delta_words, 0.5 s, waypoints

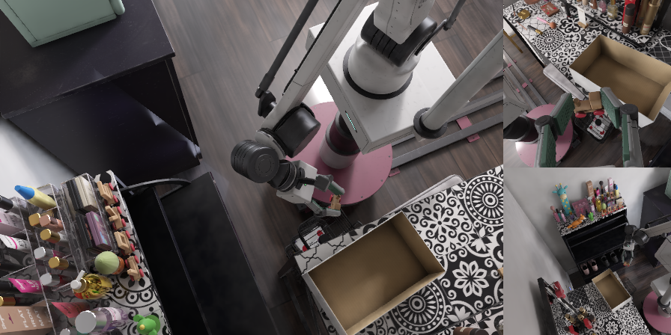R 195 1012 229, 74 64 -18, -23 0 -97, 38. Camera 2118, 0 96 29, 100 0 0

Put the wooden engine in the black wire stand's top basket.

R down 134 close 2
